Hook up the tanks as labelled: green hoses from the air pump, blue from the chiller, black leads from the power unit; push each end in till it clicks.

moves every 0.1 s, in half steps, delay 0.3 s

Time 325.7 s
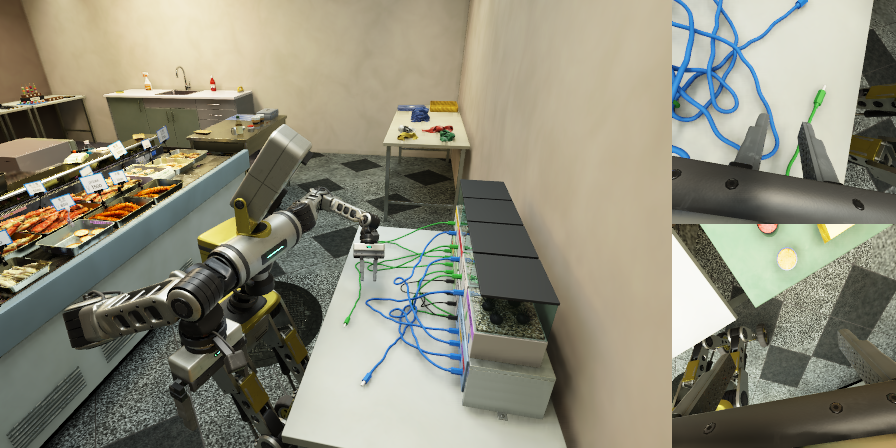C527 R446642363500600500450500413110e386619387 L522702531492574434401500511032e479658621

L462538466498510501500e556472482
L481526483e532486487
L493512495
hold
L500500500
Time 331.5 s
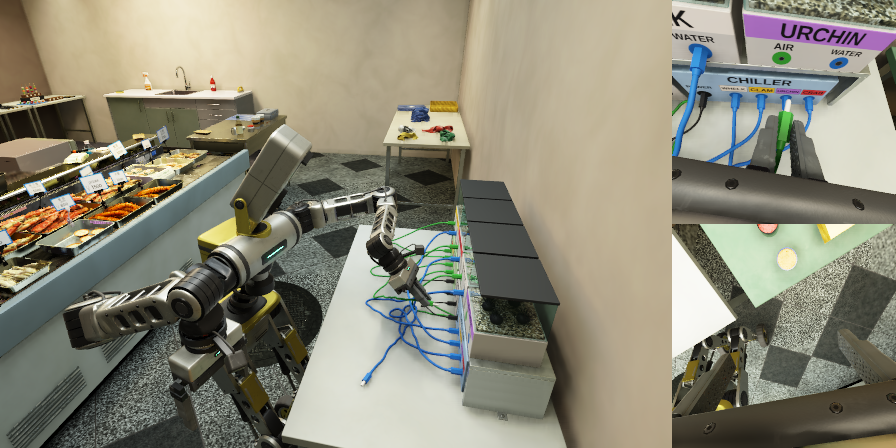C527 R446641363500600500450500413110e386619387 L564680472564572474463500407014e539635559

L548514491
L535508492
L518502495
hold
hold
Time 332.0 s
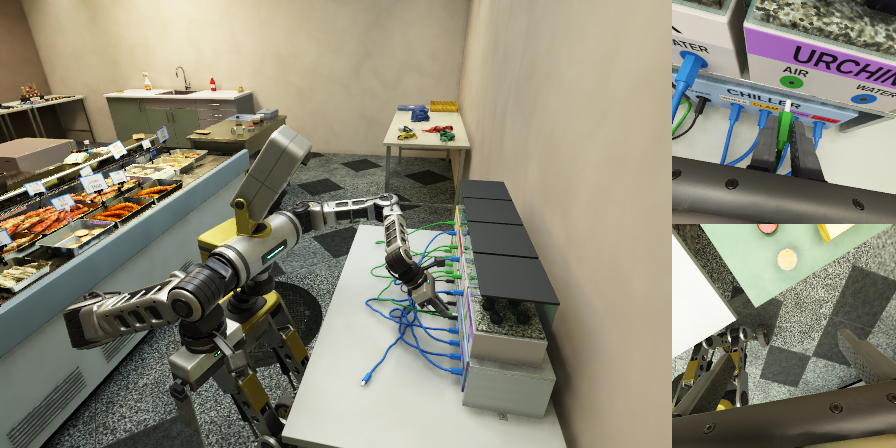C527 R446642363500600500450500413110e386619387 L577686468566574486478500402014e540638548

hold
L505500502
L512498500
L518500499
L522500494
L524500493499500498500
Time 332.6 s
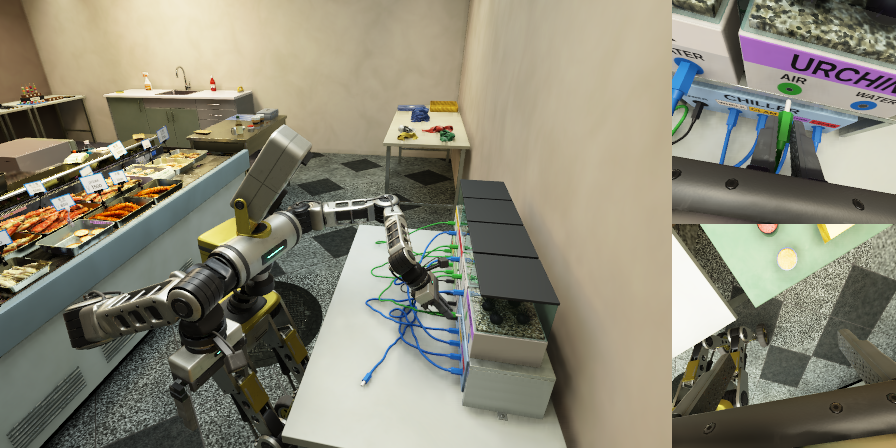C527 R446642363500600500450500413110e386619387 L578686468566574485478500402014e540638548

L525500495498500497500
L528500496499500494500
L533500493
L534498495499500494500
L537498493
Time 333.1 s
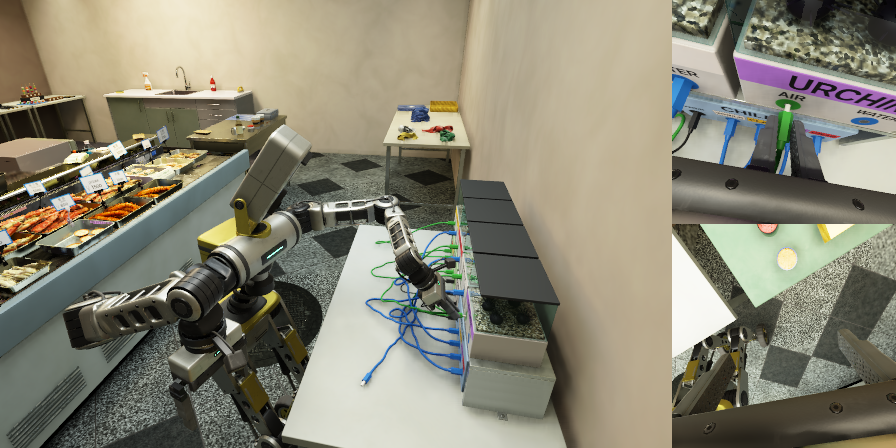C527 R446641364500600500450500413110e386619387 L583686467566574485478500402014e540639547

L534500495
hold
L523500496
L513500499498500497500
L504500500497500499500
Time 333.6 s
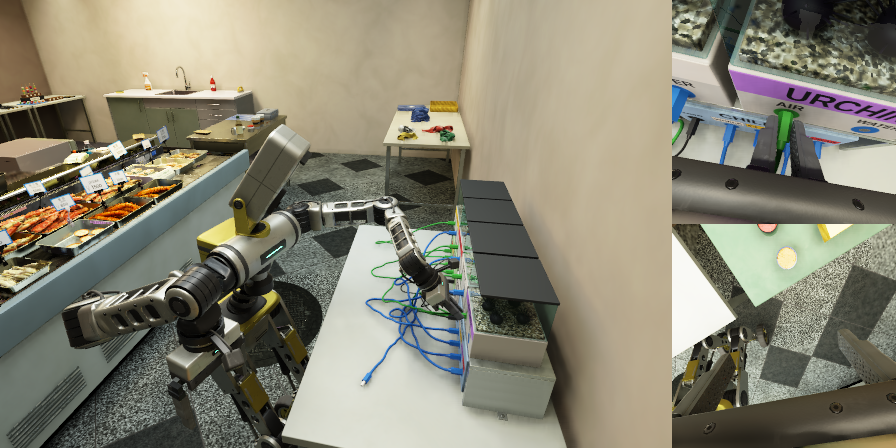C527 R445641364500600500450500413110e386619387 L585686467566574486478501402014e540639545

L497500502498500501500
L494500501
hold
hold
L494500501501500502518
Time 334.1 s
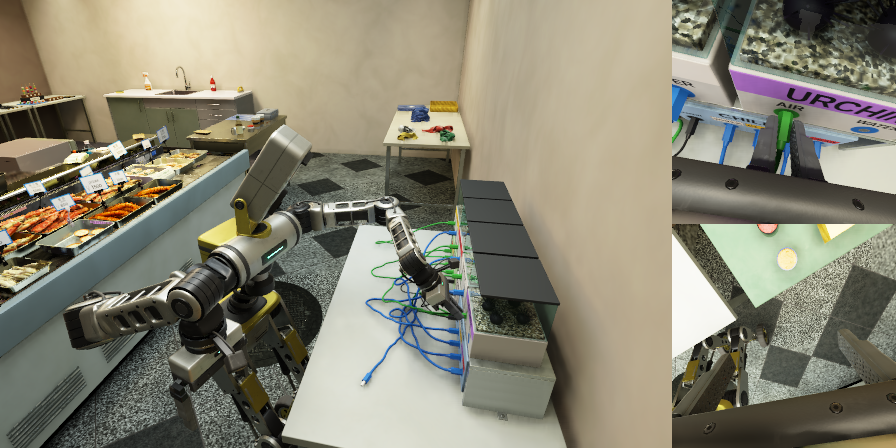C527 R446642363500600500450500413110e386619387 L585686467566574485478500402014e540639546

hold
L497498502
hold
L495498503
L481492504
